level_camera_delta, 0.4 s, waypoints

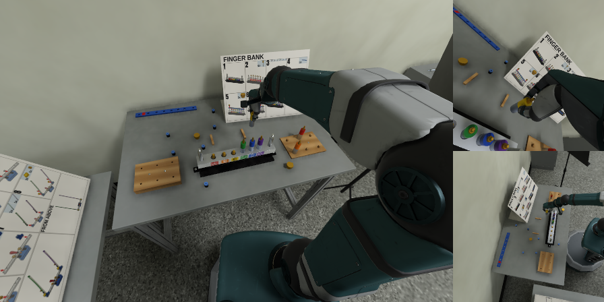R 101 443 508, 0 100 3, -14 -3 99, 6, tips 15 31 124, 16 60 126, 6 45 64. Base. Head 5 53. Camera 1424, 0 79 61, 100 0 0

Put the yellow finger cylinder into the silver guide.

R438508427501482501494t501513496i502486495m500500500
